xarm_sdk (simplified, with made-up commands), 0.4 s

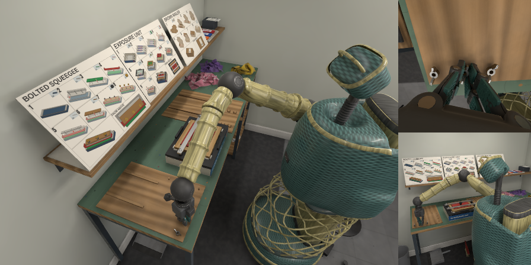R 685 317 29, 0 0 -100, -59 -81 0, 12. Camera 602 747 937, 4 -74 -68, -100 -8 2
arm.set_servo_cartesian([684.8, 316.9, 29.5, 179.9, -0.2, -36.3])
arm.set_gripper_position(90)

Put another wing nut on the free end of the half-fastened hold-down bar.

arm.set_servo_cartesian([689.5, 292.7, 58.5, 179.9, -0.2, -34.4])
arm.set_gripper_position(0)
